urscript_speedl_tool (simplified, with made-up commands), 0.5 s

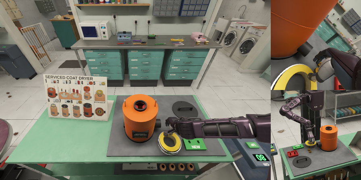R 189 570 311, 0 100 0, -1 0 100, 37, tips 13 14 104, 20 64 105, 5 64 105, -8 34 56, -18 33 50. Base. Camera 653, 0 66 75, 100 0 0

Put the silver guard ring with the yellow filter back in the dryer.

speedl(in_tool([-0.001, 0.001, 0.090, 0.00, -0.02, 0.02]), a=5)
rq_move(169)
set_thumb([0.000, 0.010, 0.000])
set_index([0.001, -0.010, 0.000])
set_middle([0.000, -0.010, 0.000])
set_ring([0.000, 0.000, 0.000])
set_little([0.000, 0.000, 0.000])
set_base([0.000, 0.000, 0.000])
